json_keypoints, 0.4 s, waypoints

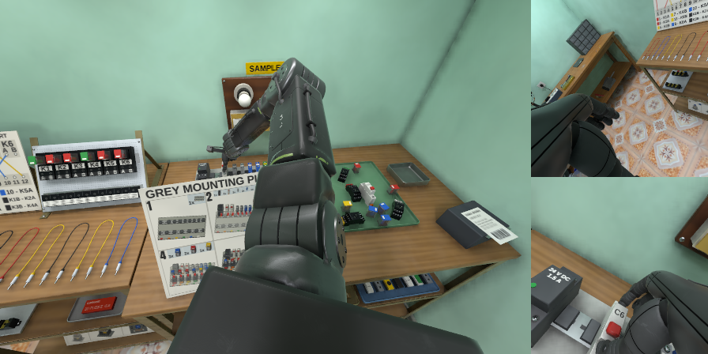R 400 -658 868, 25 12 -96, 38 -93 -2, 26, tips 13 12 104, 14 64 105, 6 37 53, -8 36 47, -18 35 43. L 506 258 1162, 0 0 -100, -100 0 0, 81, tips 13 10 103, 18 -89 104, 3 -90 105, -11 -90 102, -24 -88 86. Base. Head -75 43. Camera 73 -79 1406, 19 -71 -68, -97 -26 0
{"right": {"points": [369.9, -672.8, 983.8, 391.3, -637.0, 868.9, 408.5, -679.3, 868.0], "thumb": [13.5, 12.3, 104.5], "index": [13.7, 63.7, 105.1], "middle": [5.5, 37.3, 53.1], "ring": [-8.1, 36.3, 47.0], "little": [-18.4, 34.8, 43.1]}, "left": {"points": [506.4, 258.2, 1281.6, 455.9, 258.1, 1161.7, 556.5, 258.1, 1161.5], "thumb": [12.6, 10.4, 103.3], "index": [17.7, -89.0, 104.3], "middle": [3.4, -89.5, 105.2], "ring": [-10.5, -90.1, 102.1], "little": [-23.7, -87.9, 85.7]}, "base": [0.0, 0.0, 0.000], "head": [-1.309, 0.751]}

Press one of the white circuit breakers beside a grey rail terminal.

{"right": {"points": [368.9, -672.6, 989.8, 389.5, -635.3, 875.1, 407.6, -679.9, 874.0], "thumb": [13.3, 10.3, 104.6], "index": [14.2, 65.1, 105.2], "middle": [5.5, 37.4, 53.1], "ring": [-8.2, 35.6, 46.6], "little": [-18.1, 34.8, 43.2]}, "left": {"points": [506.9, 256.8, 1281.6, 456.4, 256.7, 1161.7, 557.0, 256.7, 1161.5]}, "base": [-0.1, 0.0, 0.000]}
